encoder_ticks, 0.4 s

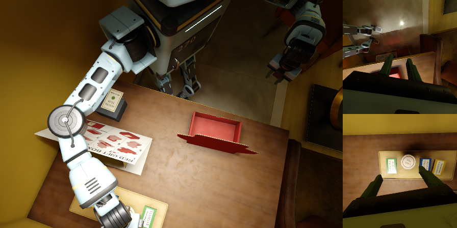R joints 117 74 -121 70 89 -67 43, 464 -661 214, 18 -19 -97, -71 -70 1, 99. L joints 81 42 -68 113 -100 103 -15, 413 188 238, 1 0 -100, 99 13 1, 36. Torso joints 510. Base. Camera 441 -428 1074, -22 19 -96, 64 77 0
3376,2884,671,2847,3062,1283,2535,99,2971,2522,1269,3329,913,3225,1874,36,510,0,0,2048

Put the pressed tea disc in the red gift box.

3207,2855,681,2723,3157,1413,2425,99,2972,2521,1269,3329,913,3226,1874,36,510,0,0,2048
